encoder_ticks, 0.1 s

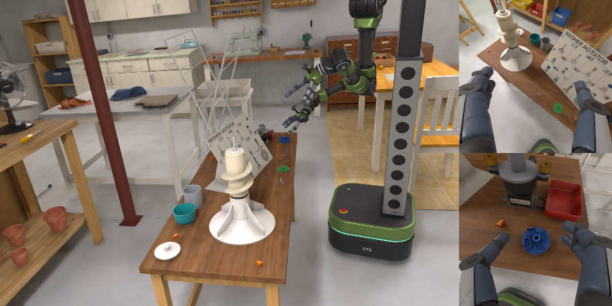R joints -29 -2 72 60 -38 34, 506 60 81, 73 25 -64, 41 -91 11, 85, tips 0 -51 146, 12 51 147, -12 50 147. L joints 75 -10 139 57 -99 66, 319 552 422, 53 57 -63, 71 -70 -4, 126, tips 0 75 145, 12 -74 147, -12 -74 147. Torso joints 678. Base. Camera -52 2019 852, 40 -82 -41, -91 -40 -10
1720,2022,2870,2732,1613,2433,85,0,-51,146,12,51,147,-12,50,147,2897,1931,3624,2702,927,2795,126,0,75,145,12,-74,147,-12,-74,147,678,0,0,2048

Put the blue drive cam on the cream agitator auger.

1726,2045,2818,2766,1623,2387,85,0,-52,146,12,51,147,-12,51,147,2897,1931,3624,2702,927,2795,126,0,75,145,12,-74,147,-12,-74,147,678,0,0,2048
